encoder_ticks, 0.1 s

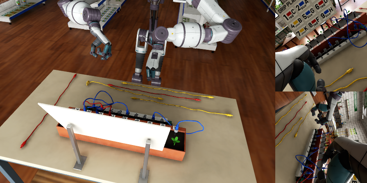R joints 58 59 -50 118 56 -52 -32, 691 -216 252, 61 -17 -77, 29 96 1, 11, tips 24 36 133, 26 81 135, 9 54 93. L joints 75 42 -78 114 35 -81 71, 667 93 156, 0 3 -100, -100 -1 0, 9, tips 24 -36 133, 26 -77 134, 9 -54 92. Torso joints 553. Base. Camera 1590 176 861, -74 -13 -66, -20 98 4
2708,2715,1484,3394,2682,1459,1685,11,24,36,133,26,81,135,9,54,93,2904,2530,1161,3345,2449,1124,2859,9,24,-36,133,26,-77,134,9,-54,92,553,0,0,2048

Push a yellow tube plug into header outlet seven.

2710,2714,1481,3391,2692,1468,1662,11,24,35,134,26,80,135,9,54,93,2881,2580,1161,3344,2441,1169,2854,9,24,-37,134,26,-79,135,9,-54,93,552,0,0,2048
